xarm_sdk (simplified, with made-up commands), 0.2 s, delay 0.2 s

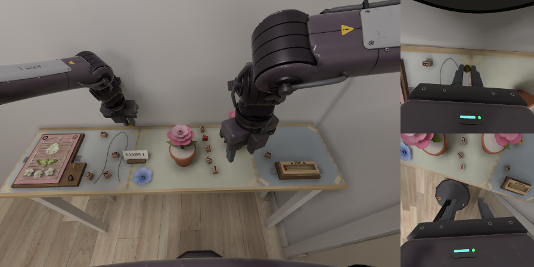R 381 -108 231, 0 0 -100, 38 -92 0, 50. L 622 264 79, 21 -1 -98, -3 -100 1, 17. Base. Camera 132 -1 631, 61 -1 -79, -2 -100 0
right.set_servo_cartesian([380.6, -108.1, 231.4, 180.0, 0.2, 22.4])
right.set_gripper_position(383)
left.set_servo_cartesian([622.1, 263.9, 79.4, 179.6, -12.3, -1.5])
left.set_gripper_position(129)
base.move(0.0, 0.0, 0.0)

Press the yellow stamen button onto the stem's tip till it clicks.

right.set_servo_cartesian([380.4, -108.3, 231.5, 180.0, 0.1, 22.4])
left.set_servo_cartesian([585.3, 203.5, 150.1, 179.6, -11.9, -5.8])
left.set_gripper_position(78)
base.move(0.1, 0.0, 0.0)
